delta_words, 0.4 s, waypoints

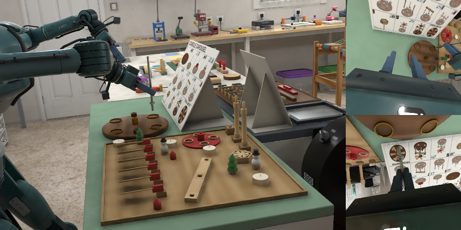R -98 308 1288, 75 58 32, -40 0 92, 7. L -221 225 1530, 57 81 -16, 1 -20 -98, 38. Base. Camera 450, -2 29 96, 100 8 0

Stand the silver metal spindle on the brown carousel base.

R left 68 down 16 away 26 tipaway 0 close 7 L right 0 tipaway 0 B500500500
